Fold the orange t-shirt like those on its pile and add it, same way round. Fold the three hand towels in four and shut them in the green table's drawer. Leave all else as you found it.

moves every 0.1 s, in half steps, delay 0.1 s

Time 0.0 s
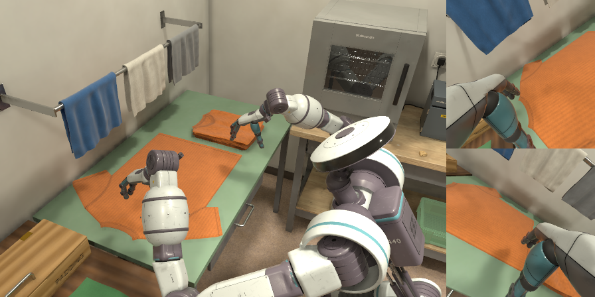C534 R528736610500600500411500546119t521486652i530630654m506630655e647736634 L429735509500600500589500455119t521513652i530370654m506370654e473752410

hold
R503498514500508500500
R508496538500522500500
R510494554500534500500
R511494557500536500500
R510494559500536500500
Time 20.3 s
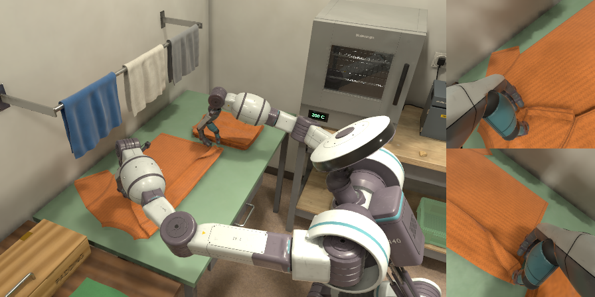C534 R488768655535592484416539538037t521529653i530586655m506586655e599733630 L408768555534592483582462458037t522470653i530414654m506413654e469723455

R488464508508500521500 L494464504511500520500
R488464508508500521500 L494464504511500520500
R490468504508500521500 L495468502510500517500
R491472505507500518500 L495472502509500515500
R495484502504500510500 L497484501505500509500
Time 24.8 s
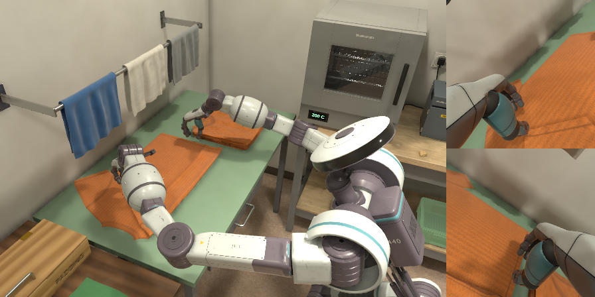C534 R463765666498600501409498541037t521529653i530586655m506586655e595737628 L395765568499600501571502430037t522470653i530414654m506413654e468727448

R499506502501500503500 L495506487507484509500
R497508501 L493510482508480512500e495512461
R497506501 L493510482510478513500e496512464
R498508504501502503500 L492510483510478513500
R498508504 L494512484510480513500
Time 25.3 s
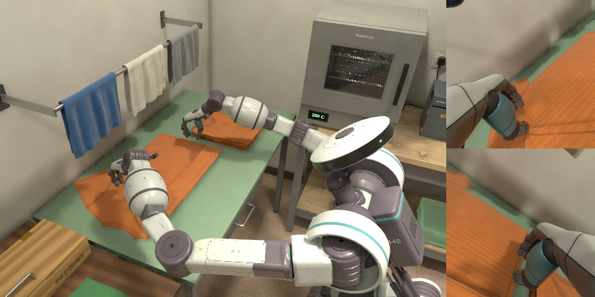C534 R462766666497600501409497541037t521529653i530586655m506586655e595738628 L394766565490599507579512440037t522470653i530414654m506413654e467730441

R499508502501500503500 L494512484508480512500
R499506502 L494510484508480512500
hold
L499502497501496503500
hold
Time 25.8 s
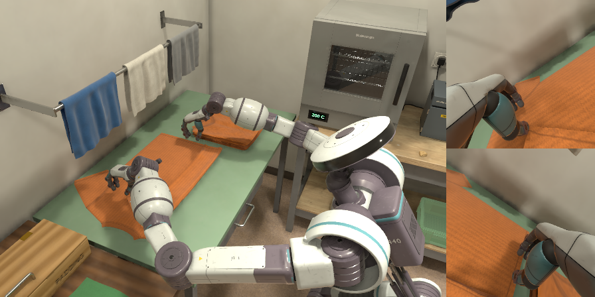C534 R462768667495600502409495542037t521529653i530586655m506586655e596739628 L392768561479597511586524455037t522470653i530414654m506413654e468735436

hold
B501500500
B508500500
B522500499
R495506502 B538500499
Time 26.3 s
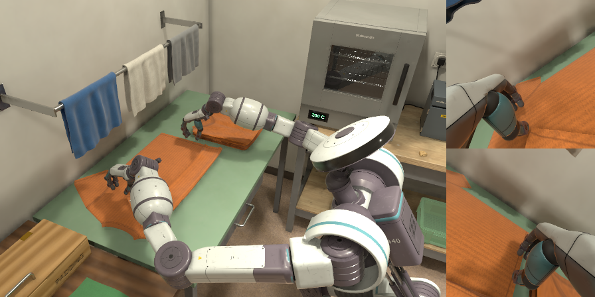C534 R461767668495600502409495542037t521529653i530586655m506586655e595739629 L390767562478597511586525456037t522470653i530414654m506413654e467735436

B550500499
B557500499
B559500499
B555500499
B546500499
